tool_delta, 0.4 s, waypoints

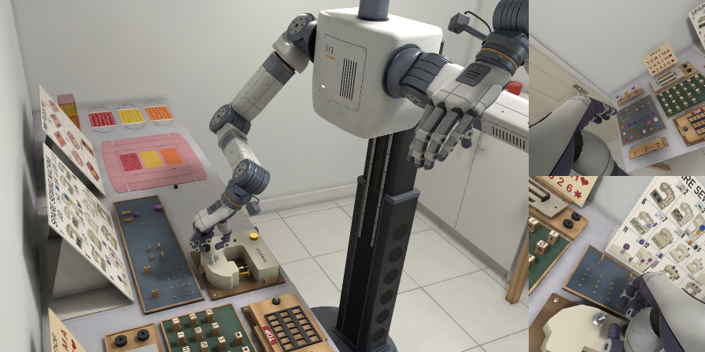R -106 779 1024, 0 100 -1, -97 0 -26, 11, tips 17 28 106, 18 66 108, 6 44 74, -10 40 66, -21 39 59. L 291 324 706, 0 100 0, 85 0 53, 96, tips 15 12 123, 21 -106 124, 4 -106 125, -13 -107 122, -28 -104 102. Base. Camera 859, 2 48 88, 100 -4 0

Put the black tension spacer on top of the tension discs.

R352511479501499505499t500500500i500500501m500500501r500500500l500499500 L501500500 B500500500
